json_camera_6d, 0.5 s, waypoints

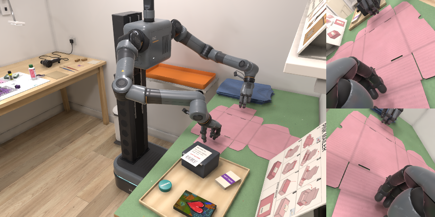R 224 144 1194, 0 87 49, 82 -28 50, 35, tips 17 21 124, 26 72 124, 6 73 125, -13 40 67. L 489 -28 1505, 0 87 49, 32 -46 82, 34, tips 17 -22 124, 26 -72 124, 6 -72 124, -13 -40 67. Base. Camera 741, 1 -87 -49
{"right": {"position": [0.224, 0.144, 1.194], "rotation": [-0.577, -0.397, 0.714, 0.816, -0.281, 0.504], "gripper": 0.035, "thumb": [0.017, 0.021, 0.124], "index": [0.026, 0.072, 0.124], "middle": [0.006, 0.073, 0.125], "ring": [-0.013, 0.040, 0.067]}, "left": {"position": [0.489, -0.028, 1.505], "rotation": [-0.947, -0.155, 0.283, 0.322, -0.465, 0.825], "gripper": 0.034, "thumb": [0.017, -0.022, 0.124], "index": [0.026, -0.072, 0.124], "middle": [0.006, -0.072, 0.124], "ring": [-0.013, -0.040, 0.067]}, "base": [0.000, 0.000, 0.000]}

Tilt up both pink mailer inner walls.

{"right": {"position": [0.223, 0.165, 1.207], "rotation": [-0.577, -0.397, 0.714, 0.817, -0.281, 0.505], "gripper": 0.035, "thumb": [0.017, 0.021, 0.124], "index": [0.026, 0.072, 0.124], "middle": [0.006, 0.072, 0.125], "ring": [-0.013, 0.040, 0.067]}, "left": {"position": [0.489, -0.006, 1.518], "rotation": [-0.947, -0.155, 0.282, 0.322, -0.465, 0.825], "gripper": 0.034, "thumb": [0.017, -0.022, 0.124], "index": [0.026, -0.073, 0.125], "middle": [0.006, -0.073, 0.124], "ring": [-0.013, -0.040, 0.067]}, "base": [0.000, 0.000, 0.000]}
